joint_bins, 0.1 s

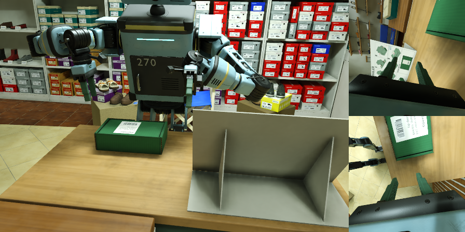R joints 106 44 -77 104 93 -93 -31, 486 -189 169, 0 14 -99, 100 1 1, 50. L joints 66 42 -55 138 8 -95 -25, 500 181 181, 89 1 -46, -46 0 -89, 50. Torso joints 457. Base. Camera 1448 228 494, -92 -9 -37, -11 99 2

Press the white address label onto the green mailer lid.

128 128 128 128 128 128 128 115 128 128 128 128 128 128 128 116 128 128 128 128
